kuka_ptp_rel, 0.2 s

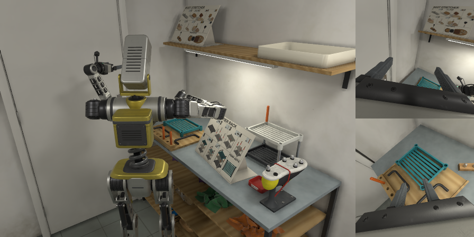R joints 62 48 -66 108 39 -70 57, 566 -191 226, 69 7 -72, 6 -100 -4, 42. L joints 63 -2 20 124 31 -109 -18, 491 220 575, 90 -43 -7, -43 -90 -7, 110. Torso joints 482. Base. Camera -1224 -275 914, 92 5 -38, 4 -100 -3

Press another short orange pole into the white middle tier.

R: PTP_REL {A1 -0.67, A2 -6.46, A3 -1.61, A4 -3.40, A5 -3.37, A6 1.97, A7 -1.52}
